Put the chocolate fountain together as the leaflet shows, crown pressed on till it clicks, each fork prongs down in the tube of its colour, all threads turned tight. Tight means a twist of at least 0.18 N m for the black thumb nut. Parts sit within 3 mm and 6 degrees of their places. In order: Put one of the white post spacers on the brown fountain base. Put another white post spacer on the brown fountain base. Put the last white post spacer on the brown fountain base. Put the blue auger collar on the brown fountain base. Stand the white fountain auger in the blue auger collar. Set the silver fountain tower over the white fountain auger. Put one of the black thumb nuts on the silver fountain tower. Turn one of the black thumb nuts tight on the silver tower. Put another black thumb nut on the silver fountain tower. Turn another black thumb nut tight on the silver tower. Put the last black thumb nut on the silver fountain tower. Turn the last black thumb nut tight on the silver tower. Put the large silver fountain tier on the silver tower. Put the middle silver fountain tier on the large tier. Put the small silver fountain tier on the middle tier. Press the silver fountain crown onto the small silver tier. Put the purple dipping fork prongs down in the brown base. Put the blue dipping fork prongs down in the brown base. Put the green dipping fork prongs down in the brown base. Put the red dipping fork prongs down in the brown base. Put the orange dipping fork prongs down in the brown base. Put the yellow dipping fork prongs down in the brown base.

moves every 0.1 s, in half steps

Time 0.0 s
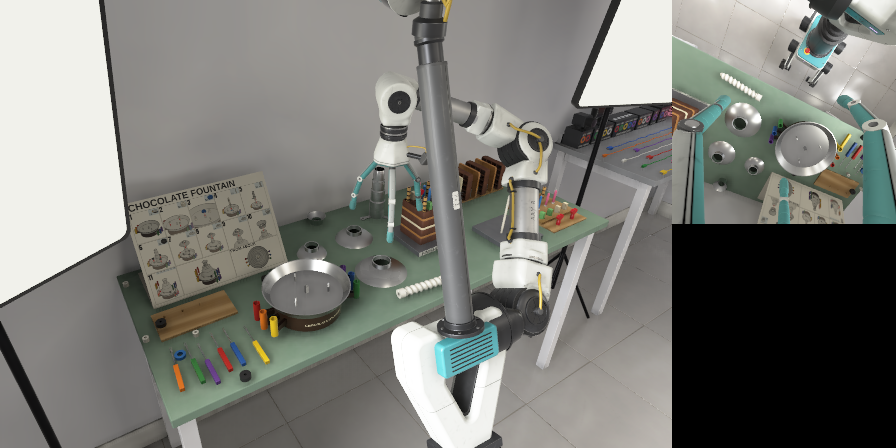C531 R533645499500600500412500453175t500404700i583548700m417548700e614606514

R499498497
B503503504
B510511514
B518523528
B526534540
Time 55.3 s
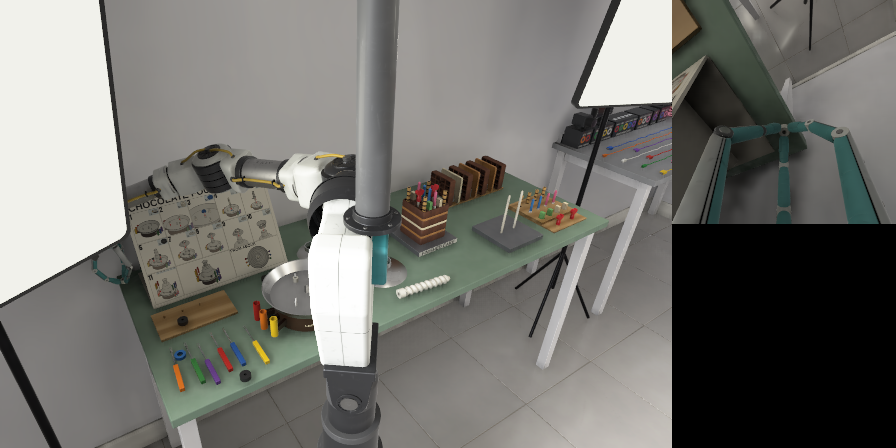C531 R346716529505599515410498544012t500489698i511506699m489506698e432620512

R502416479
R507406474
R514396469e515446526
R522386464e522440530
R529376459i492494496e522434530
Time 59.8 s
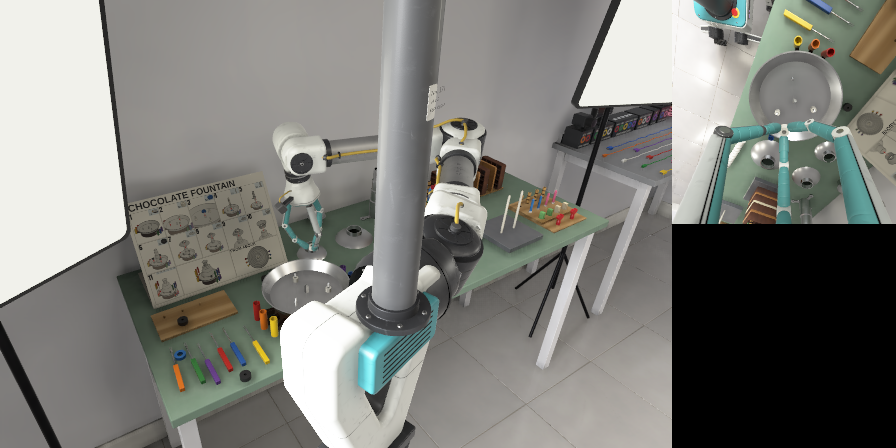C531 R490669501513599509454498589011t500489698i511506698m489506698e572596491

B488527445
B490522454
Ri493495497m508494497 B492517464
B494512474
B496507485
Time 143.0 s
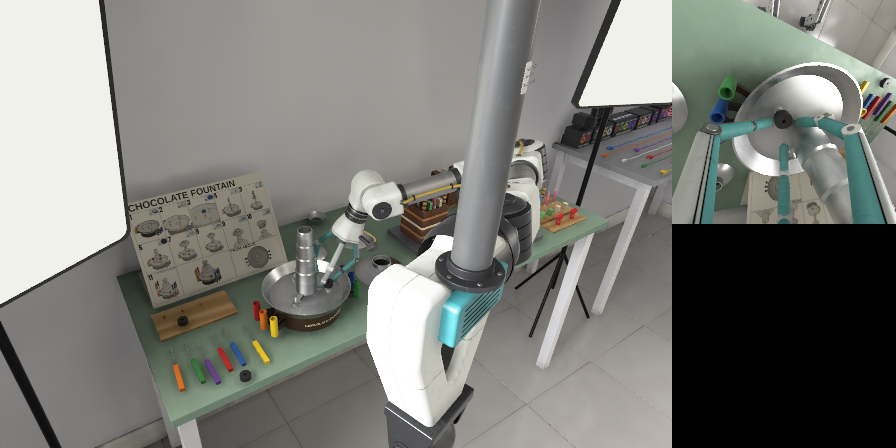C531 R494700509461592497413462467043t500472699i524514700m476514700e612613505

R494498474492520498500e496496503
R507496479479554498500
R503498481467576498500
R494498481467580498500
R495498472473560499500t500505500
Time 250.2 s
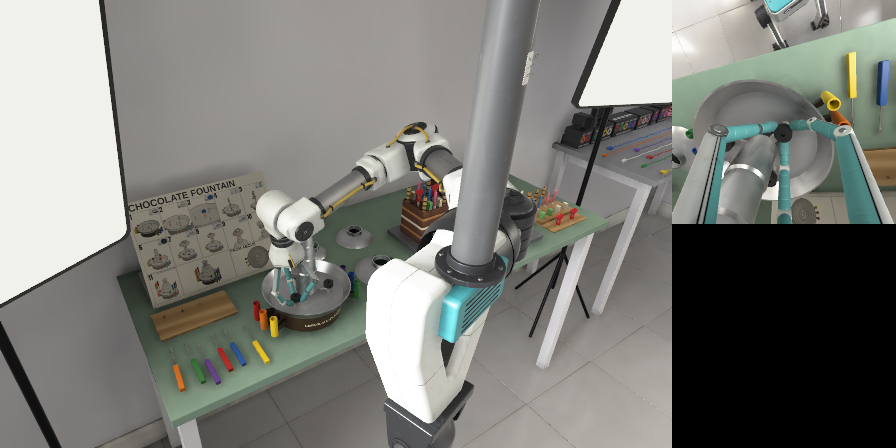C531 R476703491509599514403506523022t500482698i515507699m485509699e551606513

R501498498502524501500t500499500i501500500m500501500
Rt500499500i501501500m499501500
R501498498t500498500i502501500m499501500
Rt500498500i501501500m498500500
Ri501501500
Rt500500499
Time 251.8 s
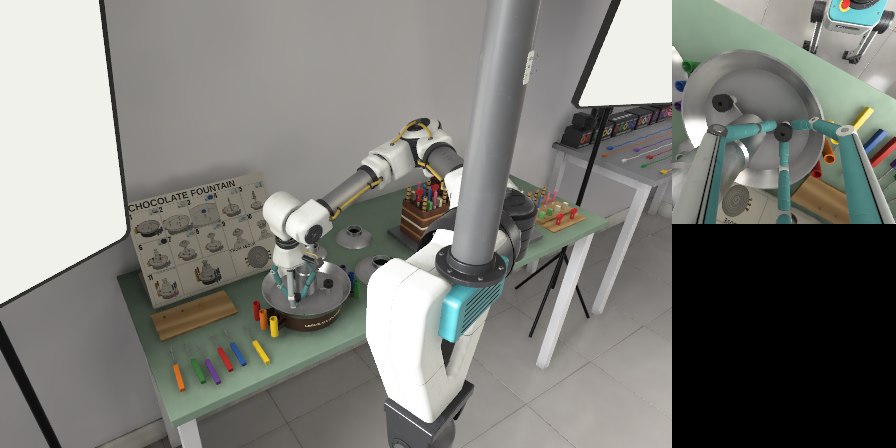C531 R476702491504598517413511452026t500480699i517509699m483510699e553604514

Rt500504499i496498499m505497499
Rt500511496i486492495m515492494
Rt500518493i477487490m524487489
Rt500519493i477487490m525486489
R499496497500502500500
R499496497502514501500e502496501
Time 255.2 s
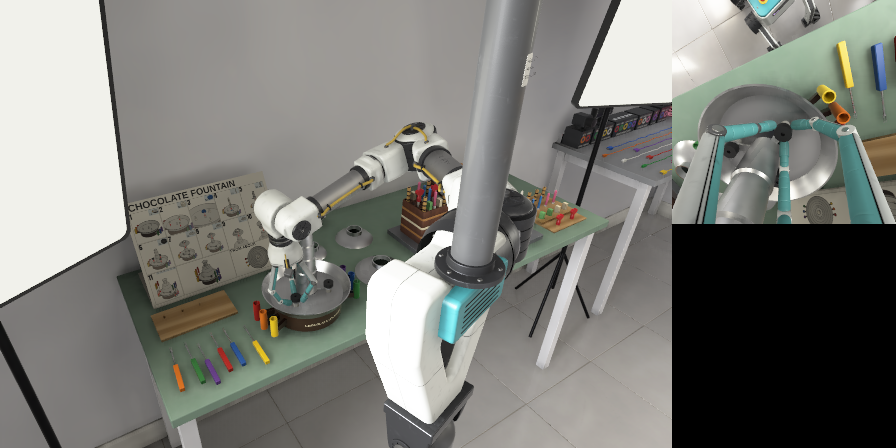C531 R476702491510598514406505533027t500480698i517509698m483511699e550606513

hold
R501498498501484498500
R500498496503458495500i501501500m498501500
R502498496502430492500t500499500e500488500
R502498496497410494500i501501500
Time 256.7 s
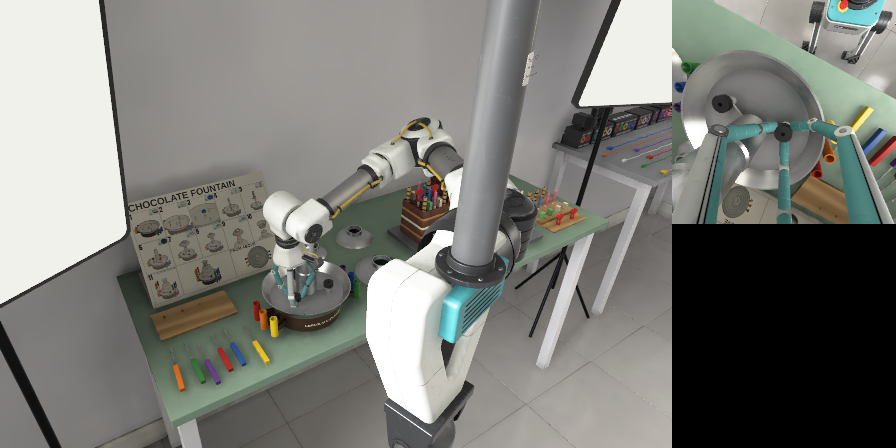C531 R476702491504599516411511455022t500483699i515508699m485509699e554603514

R496496498503556504500m517490493
R496496498502566505500i483492493m516489493
R496496498502570505500
R497496496503570506500i481494493m514488494
R497496496504570505500
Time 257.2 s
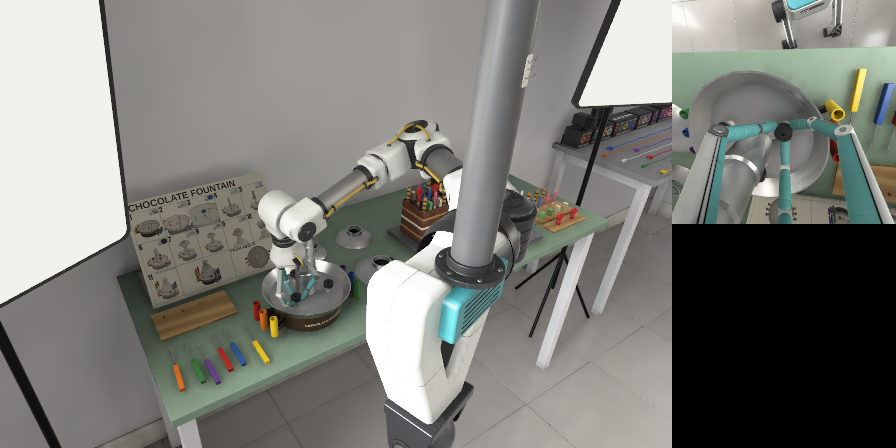C531 R476702491508599515400507502022t500483698i516507699m486510699e552605514

R498496499504572505500t500515495i478493492m516486493
R498496499503560504500t500507498i489496497m508493497e498504499
Rt500499500i501500500m501500500
R499496497i501501500m499500500
R499496497502504501500t500498500i501502500m498500500
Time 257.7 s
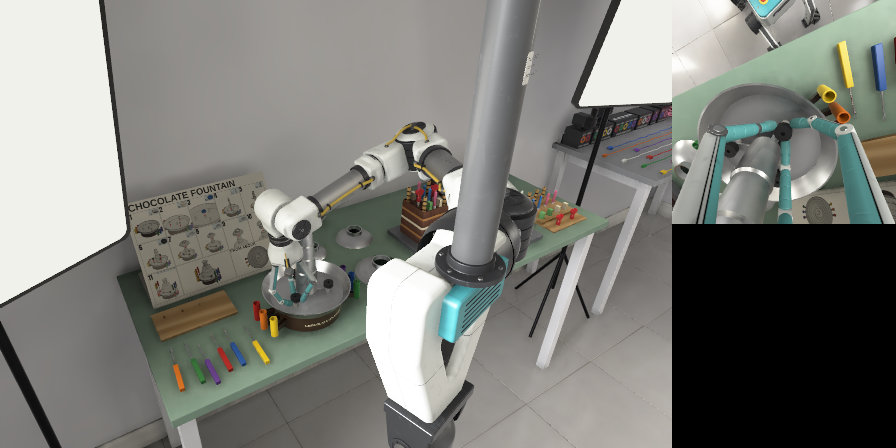C531 R476702491510599513406505533025t500481699i518507699m486511699e550606513

Rt500498500i501502500m498500500
Rt500498500i501502500m498501500
hold
Ri501502500m497501500
R502500496501484498500t500499500i501502500m497500500
R501500494504458493500
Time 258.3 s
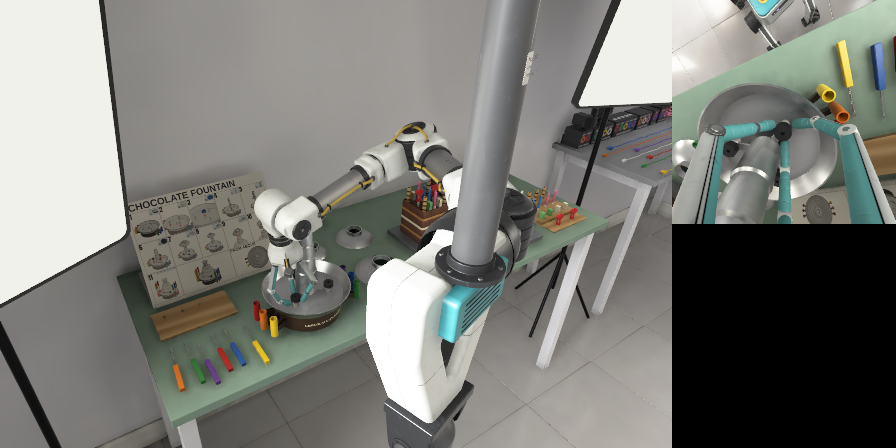C531 R476702491510599514405505531031t500478699i520510699m482512699e550606513

R501498494500430491500i501501500m498500500
R502496496495410493500e514486503
R504496497492402493500t500499500i500501500
R505498498494402494500
R502498496497422494500t500503500i496499500m504498500
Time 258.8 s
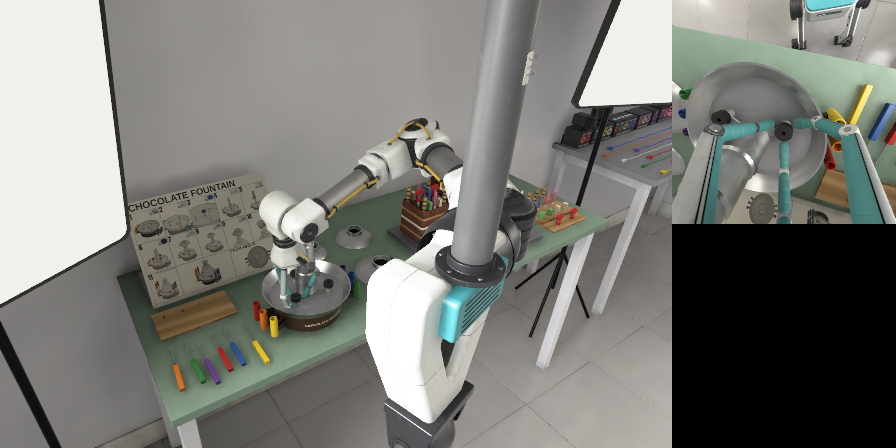C531 R476702491505598517405510471034t500477699i520511699m480512699e552603514

R500498496497452496500
Ri497498500m504498500
Rt500503500i497498500m503498500
Ri496497499m504497499
Rt500507498i490494496m510494496
Rt500511496i484490494m516491494
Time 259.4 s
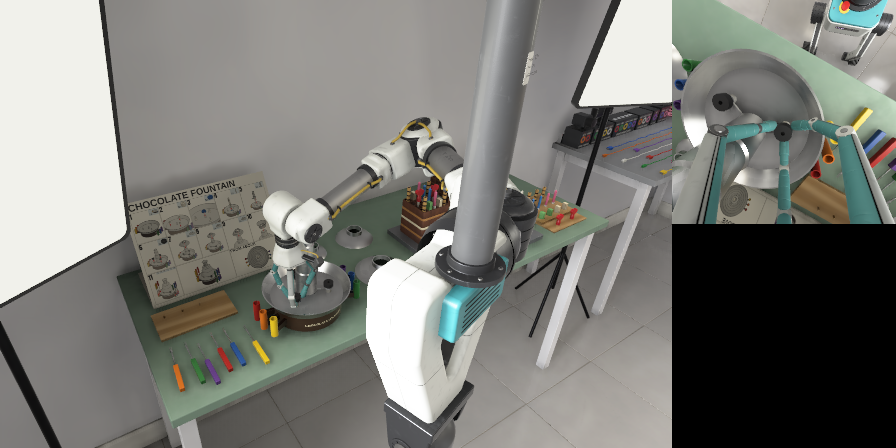C531 R476702491504599516413511451023t500482699i515509699m485509699e554603514

Rt500513495i483490493m517490493
R499496497502508501500t500512496i484490494
R498496499502524501500
R498496499503538504500t500511497
R498496499503544504500i483491494m515490494e494498499
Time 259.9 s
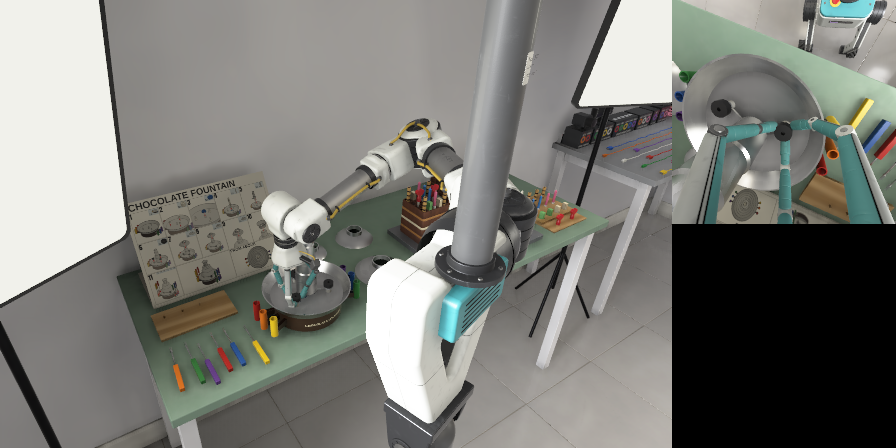C531 R476702491505599516407510465022t500482698i516508699m488510698e553604514

R499496497503546504500
R499496497503548504500i482493494m512488495
R499496497503548504500t500514495i478493492m513485493
R500496496503548504500t500516495i475492491m515483492
R500496496503548504500t500518494i472491490m517481491
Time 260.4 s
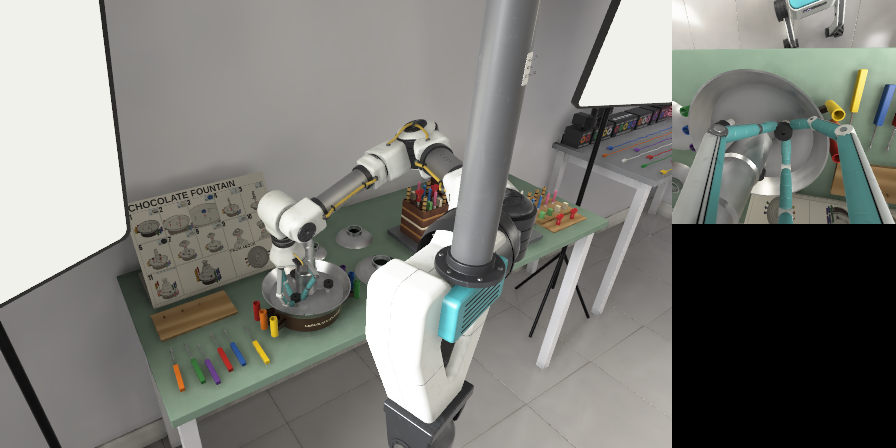C531 R476702491507598516400508495021t500482698i517507699m489511698e551604514

R499498497503548504500
R499496497503548504500m517480491
R499496497503548504500i473492490
R499496497501538503500
R500496496501524503500i472493490m516479491
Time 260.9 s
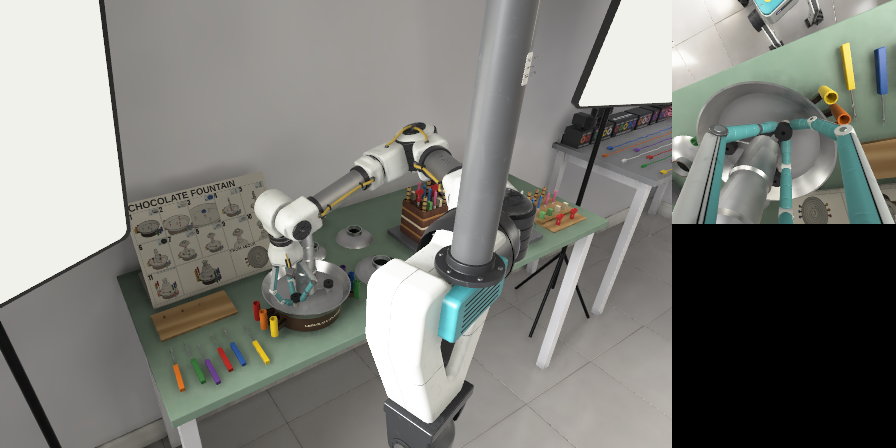C531 R476702491510599514404506529021t500483698i516507699m489511698e551606513

Rm515478491
hold
Ri471494489m515477490
hold
Rt500513496i479494493m512482493
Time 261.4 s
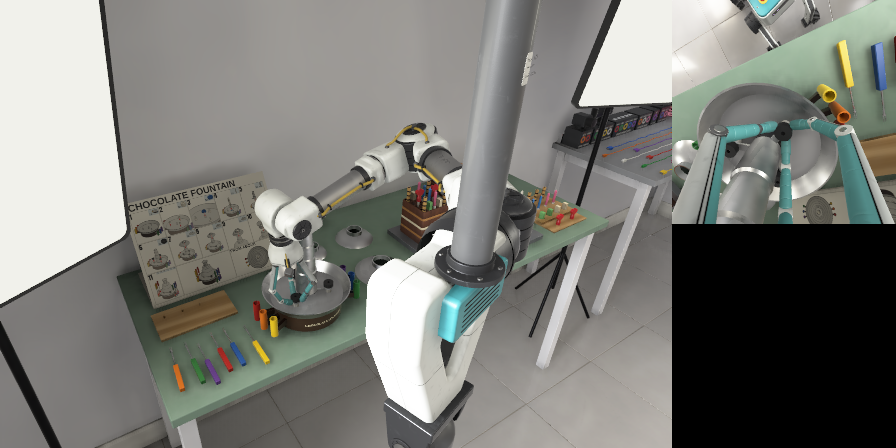C531 R476702491510599513406505533021t500483698i516507698m488510699e551606513

Rt500505499i493498498m504494498
Rt500499500i501500500m500501500
Rt500499500i501501500m499501500
Rt500498500i501501500m499500500
R499498497t500498500i502501500m498500500
Rt500497500i502502500m497500500
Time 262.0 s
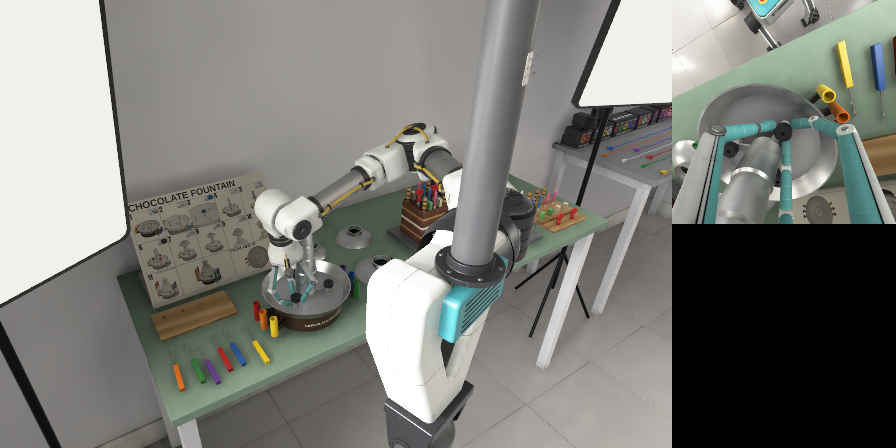C531 R476702491510599514406505533028t500479699i519508699m486513699e551606513

Rt500498500
Ri501502500m496501500
Rt500499500i501502500m496500500
R501498498501496498500t500498500i502502500m496500500
R500498496503476495500t500498501e496490500
R500498496504452493500t500498501i502502501m497500501
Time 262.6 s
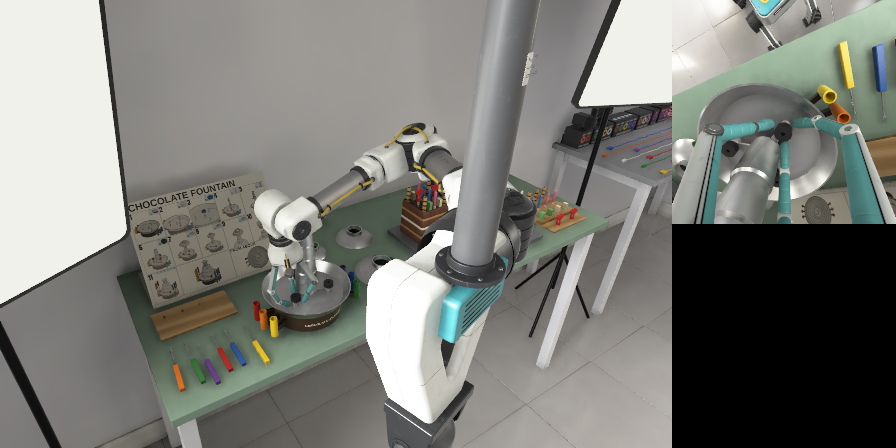C531 R476702491510598514405505532035t500476699i521511699m480513699e550606513

R501496494499436493500m498500500
R502494496495434497500t500499500
R503494499494452499500
R503496499
hold
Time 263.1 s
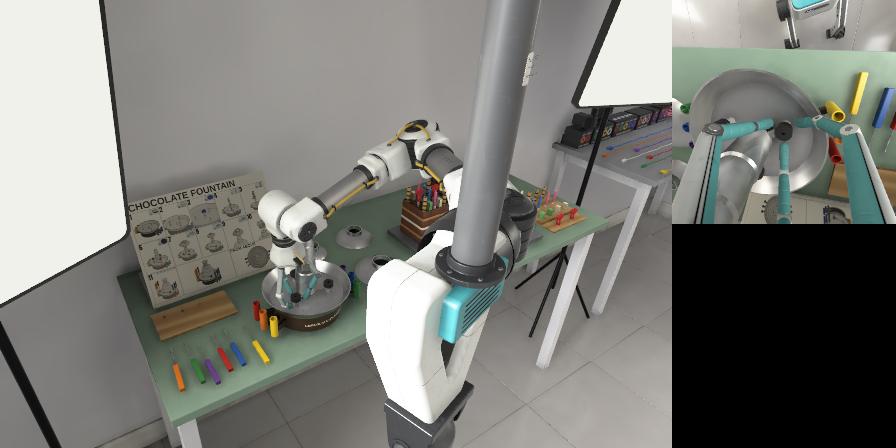C531 R476702491507599516401508491039t500474699i523513700m478513699e552604514

hold
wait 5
R500500496
hold
hold
hold
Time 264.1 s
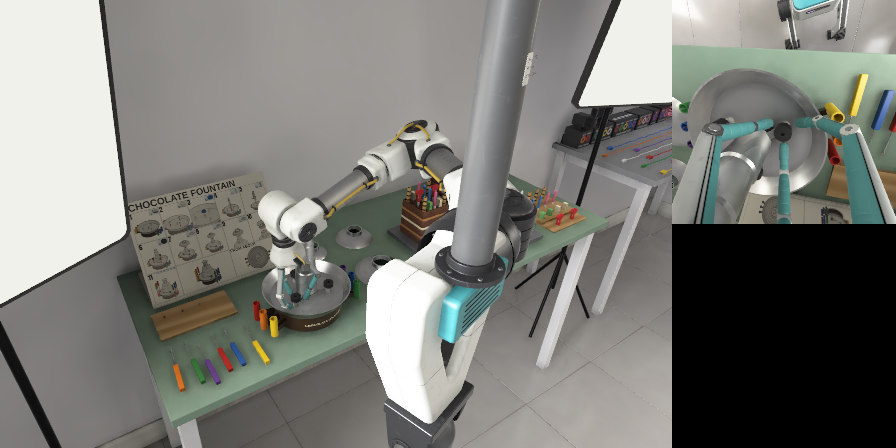C531 R476702491507599516401509491039t500474699i523513700m478513699e552605514

R501484498
R501468498t500497500i502502500m497501500
R501438498t500492500i507504500m492504500e512466502
R501412498t500487500i512507500m488507500
R502390501t500486500i513507500m487508500
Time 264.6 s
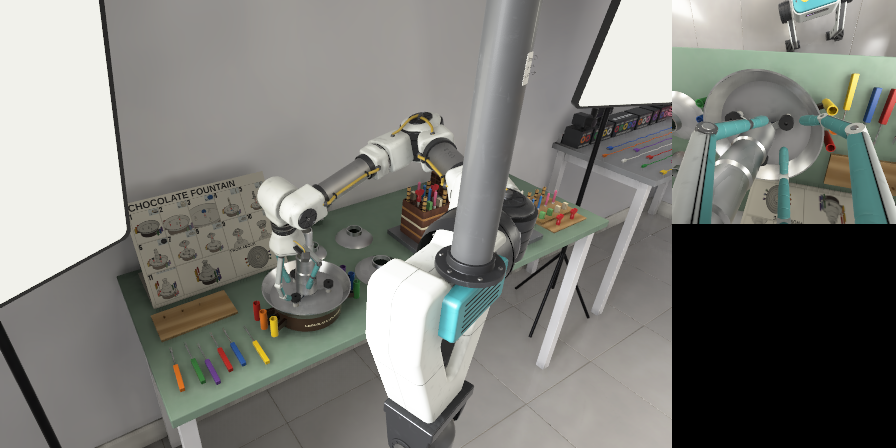C531 R476691491507599516401508491060t500463700i532518700m468518699e553600514

R505380503
R509372505e526438498
R512366507e530432496
R515364510498502499500e537434495
R521368516e544440494
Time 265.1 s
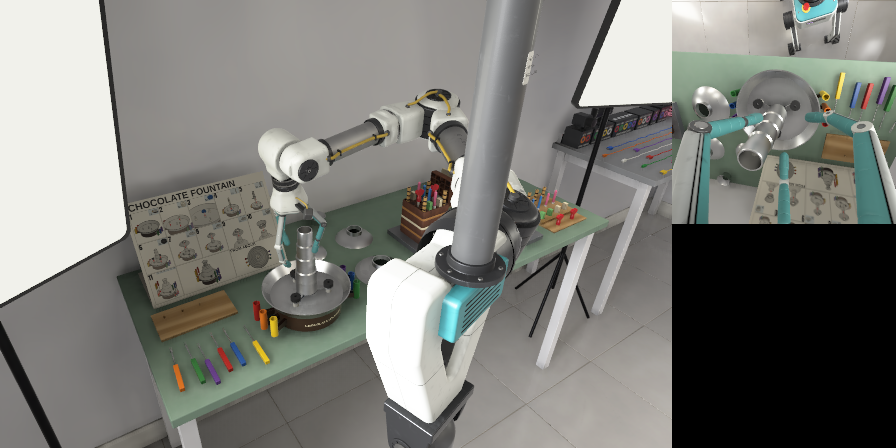C531 R478664493506599515401508491074t500457699i538521700m462522699e559586513

R530372525497502501500
R540380535497502501500
R554400547497504501500
R564424558496504503500
R577462569495506502500
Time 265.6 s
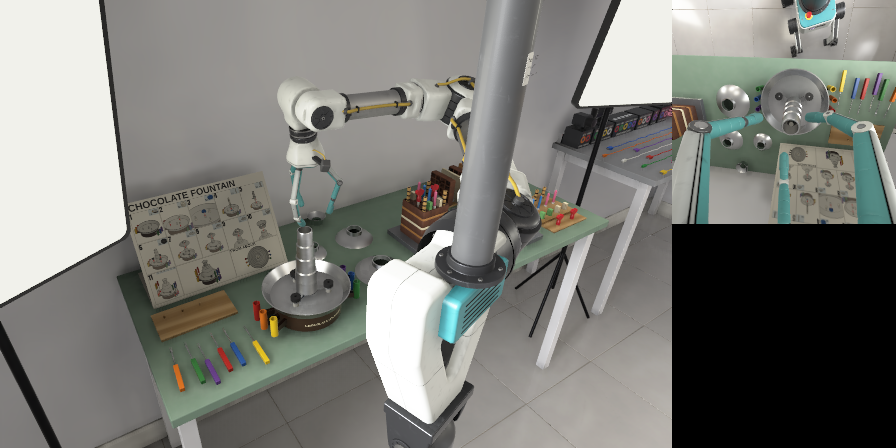C531 R487643501505599513400506493074t500457699i538521700m462522699e572579512

R587496579495506502500e607528496
R596536588494506503500e613546493
R599566590494506503500e620558488
R599590590494506503500
R595604585495506502500
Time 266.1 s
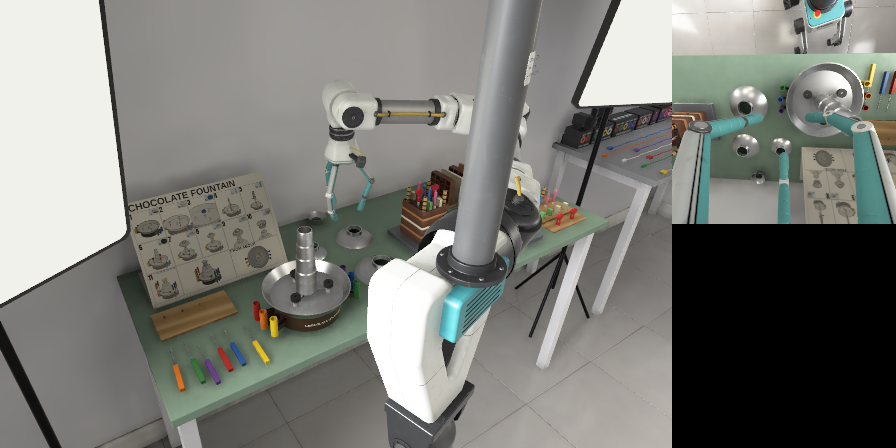C531 R509654522503600507400503497074t500457699i538521700m462522699e596588510

R589616580495506502500
R584622575496504503500
R580628571496504503500
R577630569496504503500
R573634567496506503500
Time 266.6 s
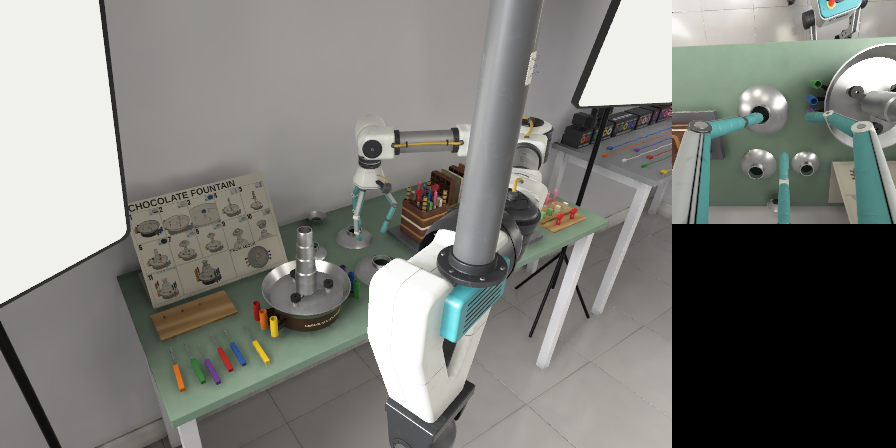C531 R527681538501600502400501501074t500457699i538521700m462522699e611600506

R570634563
R562624554499504502500e515520494
R550608543499502502500
R534580530499502502500
R521554516
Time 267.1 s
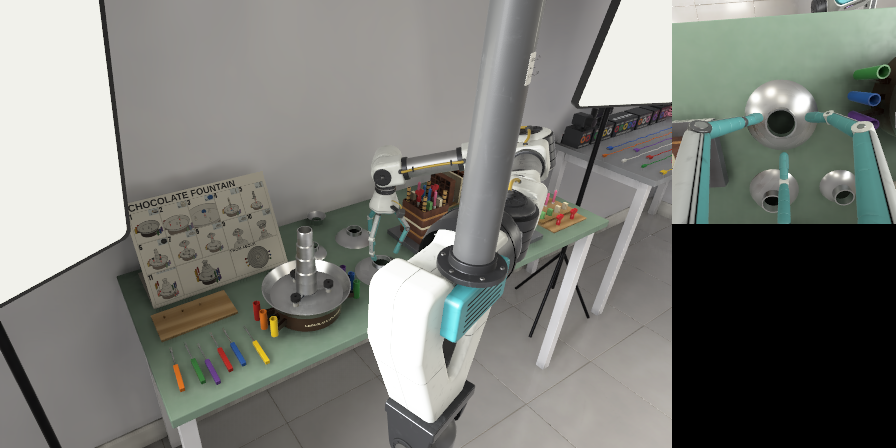C531 R538705549500600500400500503074t500457699i538521700m462522699e614604504

R511528506
R503510499
hold
hold
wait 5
R499508497e500518500
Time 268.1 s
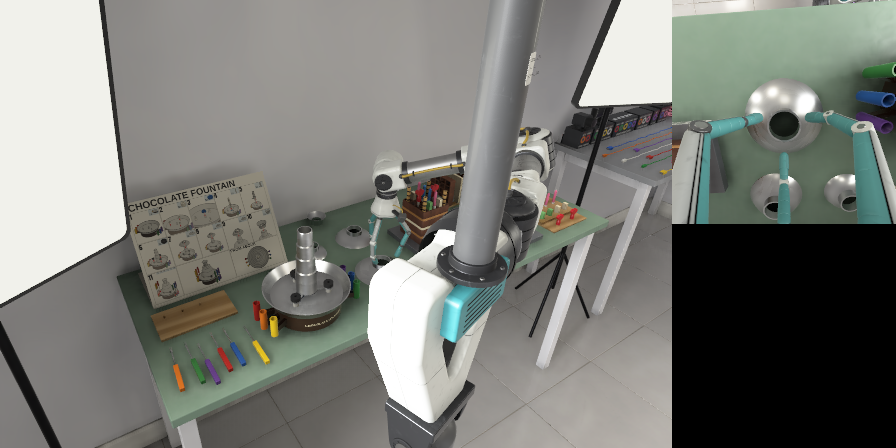C531 R538708549500600500400500503074t500457699i538521700m462522699e614605505

R499522497e496518503
R499532497
R498528499t500503500i497499500m502499500
R499522497t500505500i495498500m507496500
Rt500505500m509495500
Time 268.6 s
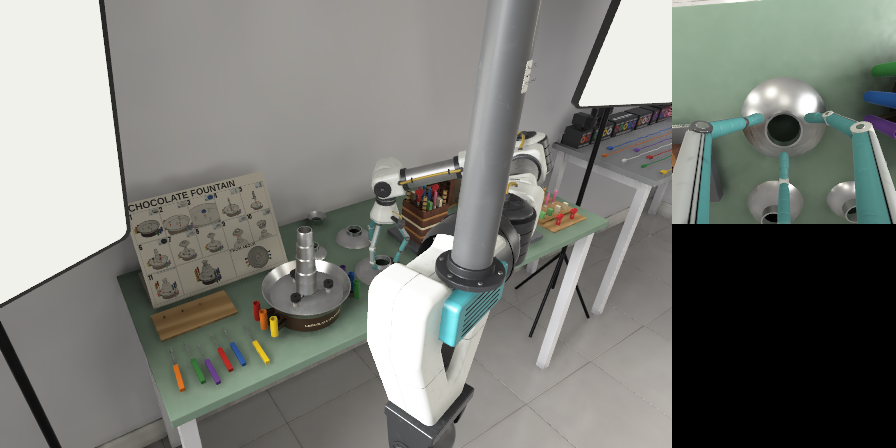C531 R538713549500600500400500503072t500458700i536521700m463522699e612608505

Rt500505500i495497500m504498500
R500500496t500505500i495497500m504498500
Rt500503500i496497499m503498500
Rt500508498i490494497m511493498
Rt500514496i483490495m519489495
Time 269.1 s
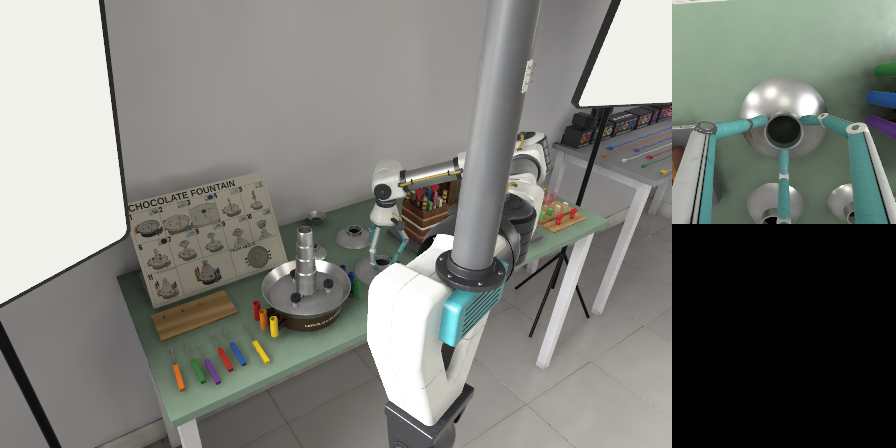C531 R538715549500600500400500503055t500466699i529517699m471517699e612608505

Rt500517496i479488494m523487494
hold
hold
R499490497t500515497m521488494
R499482497i480489495m520488494
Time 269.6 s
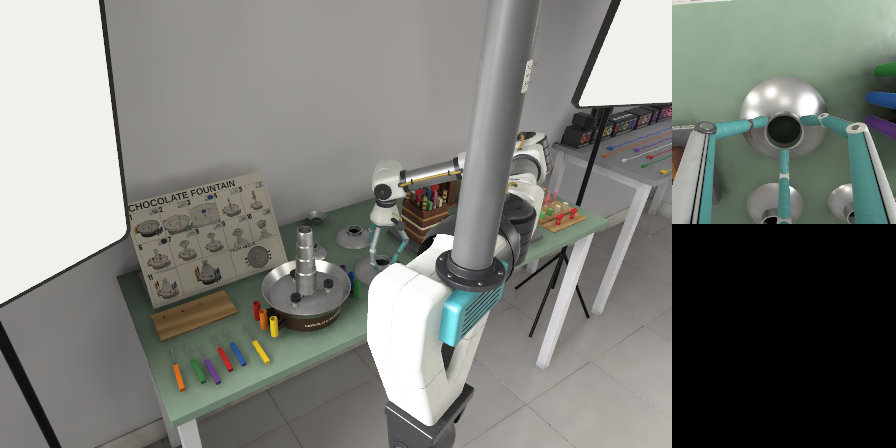C531 R538714549500600500400500503054t500467699i529517699m472517699e612608505

R499472497
R499460497
R499436497
R496408495
R492378489
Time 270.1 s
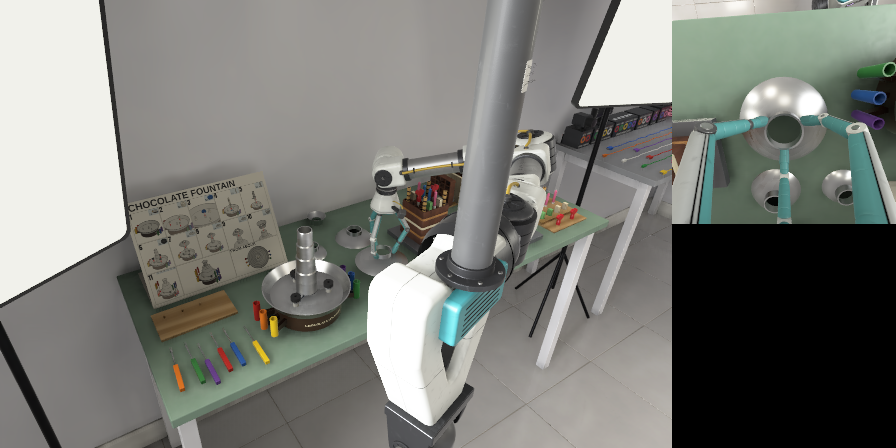C531 R538702549500600500400500503054t500467699i529517699m472517699e615607504

R486356483t500514497i481489495m519488494
R477346476500498500500
R464344469
R452348458500496500500
R443352451t500515497i480489495m520487494e465462515
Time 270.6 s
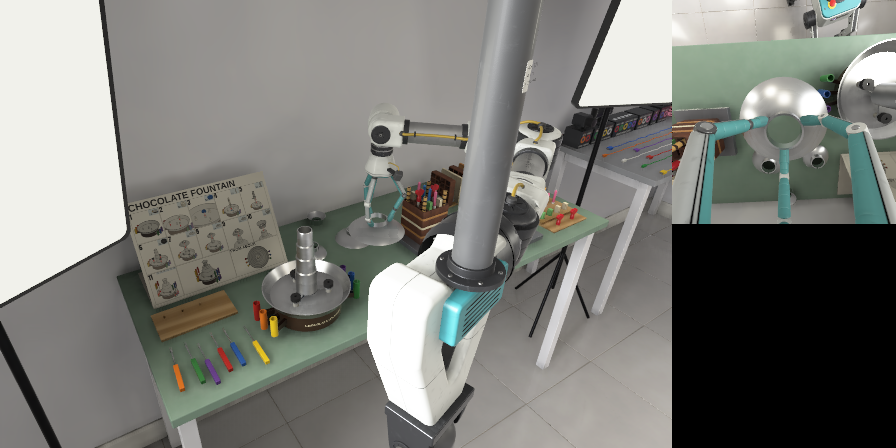C531 R531671544499600500400499502054t500467699i529517699m472517699e615602504

R430362440498494499500e453454520
R419372431498494499500
R409390421498494499500
R398404415500494500500
R391422407500492500500
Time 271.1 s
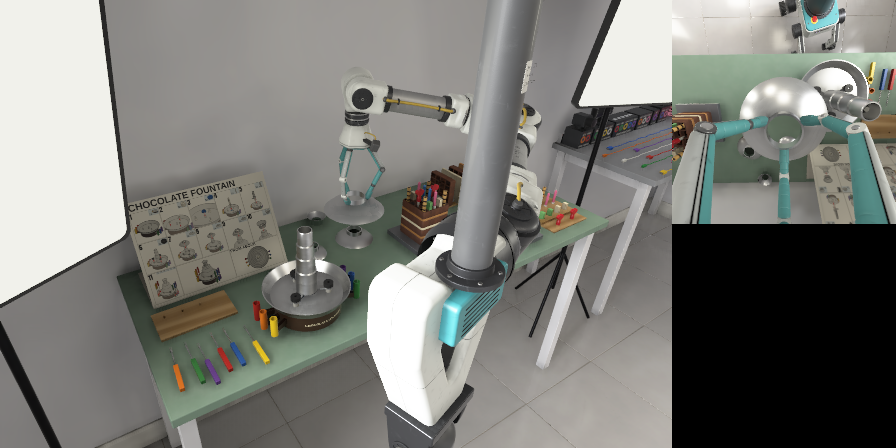C531 R512646529500600500400500498054t500467699i529517699m472517699e602592509

R385438401500492500500e408450518
R382460400500492500500
R382480402500492500500
R397506413500492500500
R417524430499494502500
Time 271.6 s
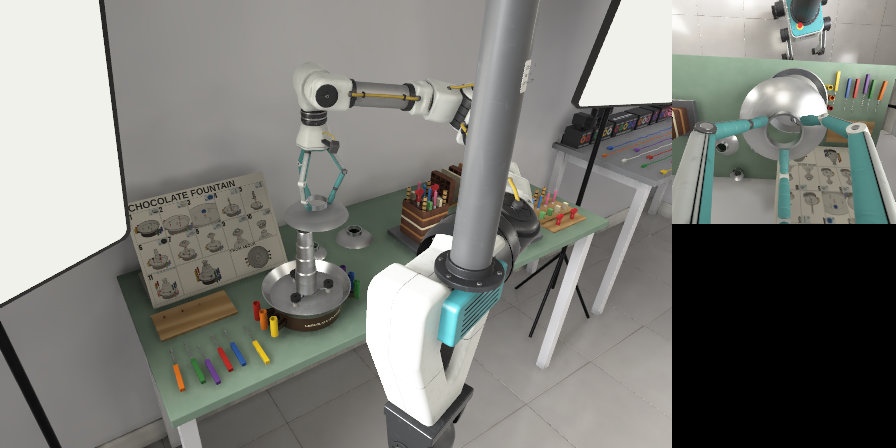C531 R488641509501600501400501492054t500467699i529517699m472517699e579583512

R448532454499496502500
R473530474e483506502
R491520488
R498508495t500514497i481490495m519487494
hold
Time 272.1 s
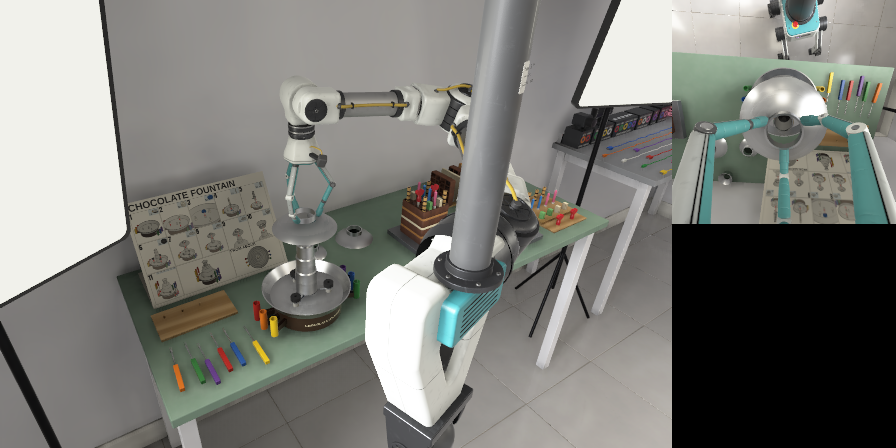C531 R482647505500600500400500490054t500467699i529517699m472516699e573583513

hold
Rt500515497i480489495m520487494
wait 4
R500508496
R502522496
R501546498502500501500
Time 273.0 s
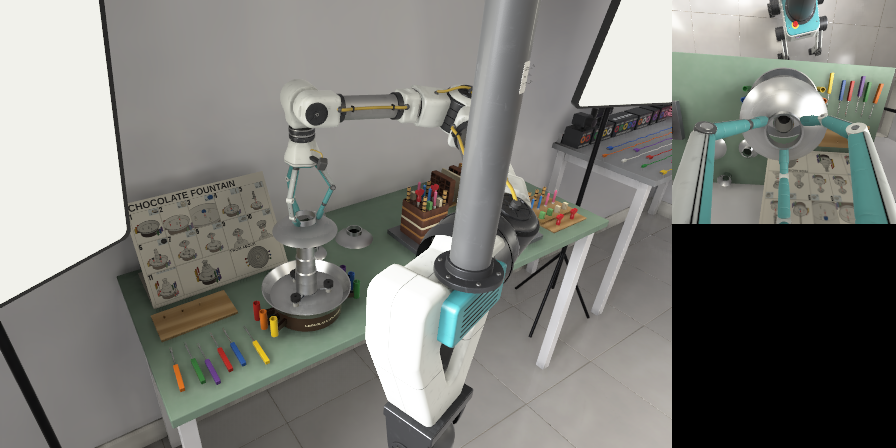C531 R483648505500600500400500490054t500467699i529517699m472516699e573584513

R501564498t500514497i481490495
R499578497
R500582496
R500584496e506536506
R500584496e504534505
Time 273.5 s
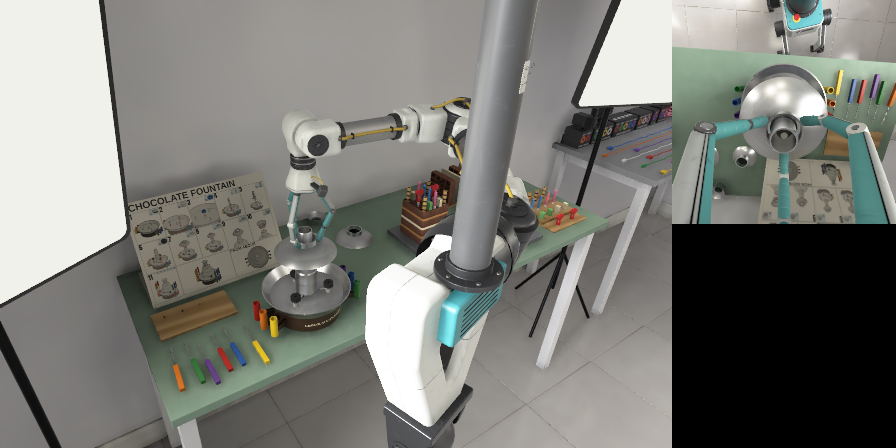C531 R483667505500600501400500490054t500467699i529517699m472516699e574591514

R501584498e503532504
R501582498
R500570496
R500556496i481489495m521487493
R500540496
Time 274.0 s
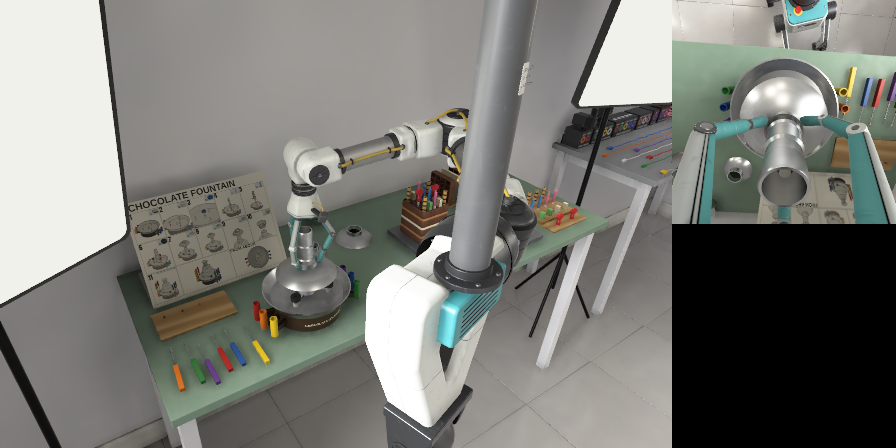C531 R483683505499600501400499490054t500467699i529517699m472516699e573598515

R500530496t500511498i485492496m516490495
R502520496t500504499i495497499m505497499
Rt500499500i500501500m499500500
Rt500499500i501501500m499500500
R500500496t500498500i502501500m499501500
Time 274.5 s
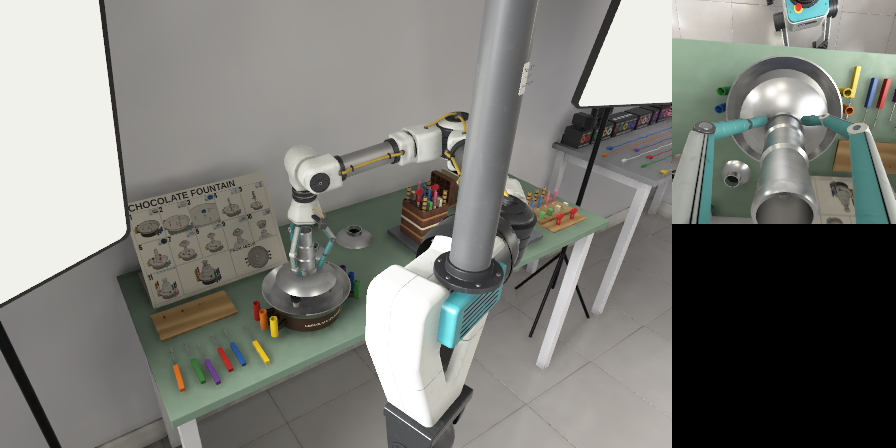C531 R483686505499600501400499490058t500465699i530518699m469518699e573600515

Rt500498500i502501500m499501500
Rt500495500i505502500m495503500
hold
hold
R501484498t500499501
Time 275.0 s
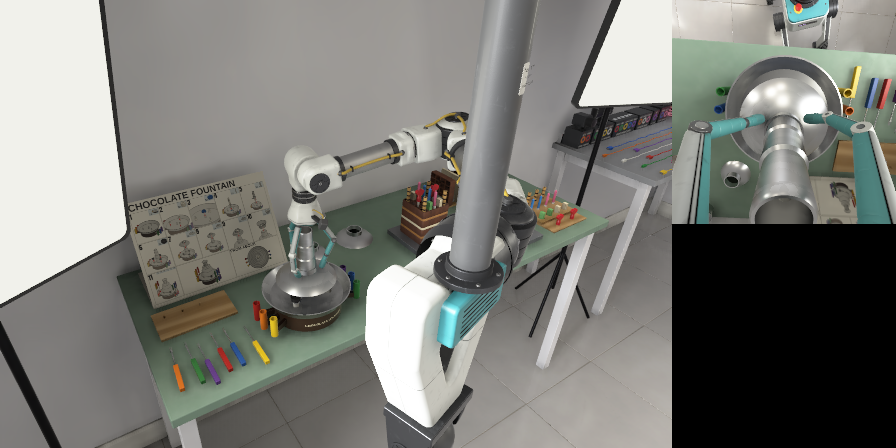C531 R483686505499600501400499490068t500460699i535520699m465520699e573600515

R501466498t500499501
R499440497
R499418497e511464497
R500402496
R502396496
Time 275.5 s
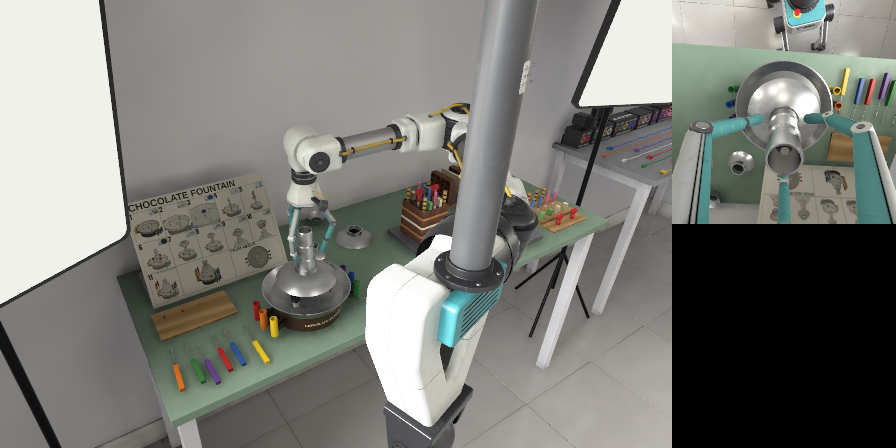C531 R483672505499600501400499490069t500459700i535520699m464521699e574595515

R500396496
R501396498
R503402504500506500500
R506414515500514500500e508466493
R516436538501536498500e515474494
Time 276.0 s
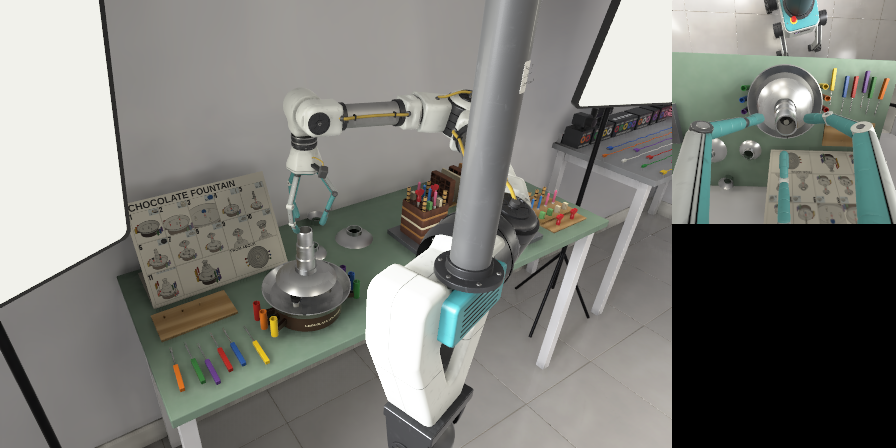C531 R483652507499600501400499496069t500459700i535520699m464521699e575587513

R525460563501558498500e525486495
R537488591504582497500e533502497
R546512612504598497500e537514499
R551532623505608498500e537518499
R552546626507612499500
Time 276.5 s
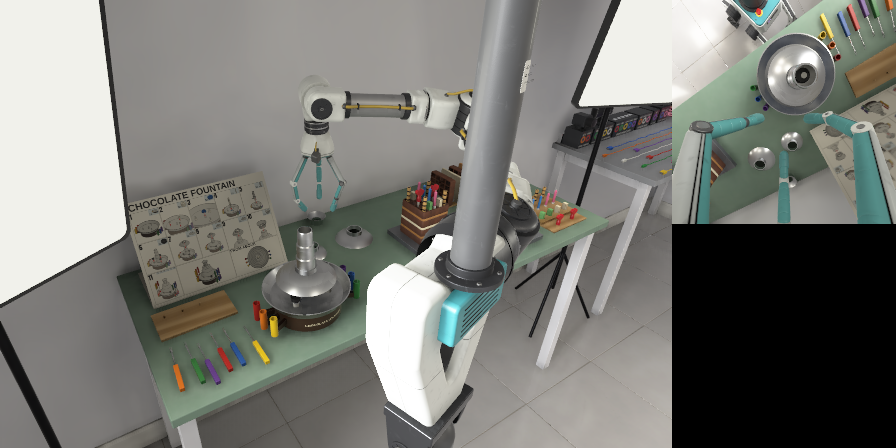C531 R492652529502600502418500558069t500459700i535520699m464521699e581586513

R551554628509614500500
R551562628509614500500
R552570626511614501500
R552576626511614501500e500532504
R552582626512612504500e493528505
